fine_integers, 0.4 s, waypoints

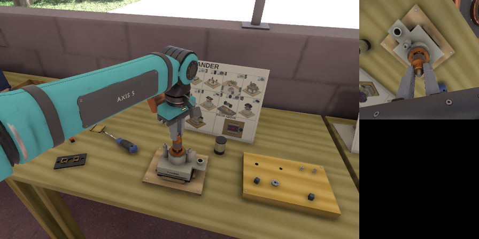R 582 -113 1008, -1 0 -100, -94 35 0, 17. Camera 138 -316 1434, 73 32 -60, 41 -91 1
58232,-11344,100797,17933,-25743,-48,1698

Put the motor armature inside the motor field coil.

58180,-11389,99581,17922,-25723,-91,33
